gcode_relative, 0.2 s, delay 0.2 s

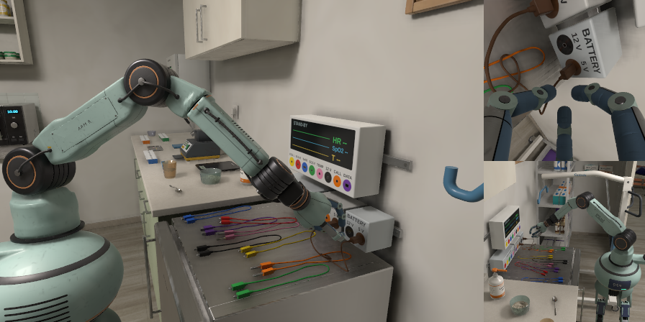R -337 -696 118, -1 -76 -64, -78 -40 48, 21, tips 0 -19 146, 15 9 145, -16 9 145. Base. Camera -911 -195 483, 90 -37 -24, -38 -93 0

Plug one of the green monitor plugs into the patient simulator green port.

G91 G1 X-1.6 Y21.5 Z0.3 A8.0 B7.4 C10.7 S25.8
